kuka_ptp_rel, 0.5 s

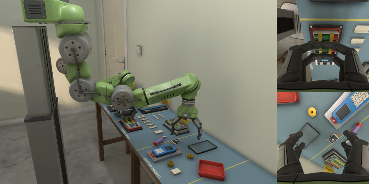R joints 9 4 57 46 128 137 -27, 555 -276 86, 0 0 -100, -83 55 0, 109, tips 18 -61 147, 18 63 147, -18 64 147, -18 -64 147. L joints -30 -32 50 95 120 148 -21, 334 50 42, 0 0 -100, 99 16 0, 0, tips 18 6 129, 18 -5 129, -18 -5 129, -18 6 130. Torso joints 733. Base. Camera 116 -1043 580, 24 92 -32, 97 -26 0

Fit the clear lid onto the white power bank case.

R: PTP_REL {A1 0.11, A2 12.39, A3 -14.89, A4 -0.65, A5 3.79, A6 -5.51, A7 21.66}
R: GRIP(85.1)
R: SET_thumb({thumb_x 0.0, thumb_y 9.3, thumb_z 0.2})
R: SET_index({index_x 0.0, index_y -10.9, index_z 0.1})
R: SET_middle({middle_x 0.0, middle_y -12.7, middle_z 0.1})
R: SET_ring({ring_x 0.0, ring_y 13.1, ring_z 0.1})
L: PTP_REL {A1 17.45, A2 1.60, A3 13.41, A4 -14.03, A5 -2.07, A6 2.52, A7 -19.54}
L: GRIP(0.1)
L: SET_thumb({thumb_x 0.0, thumb_y -1.1, thumb_z 0.7})
L: SET_middle({middle_x 0.0, middle_y 1.0, middle_z 0.1})
L: SET_ring({ring_x 0.0, ring_y -1.0, ring_z 0.1})
SET_torso({t1 4.2})
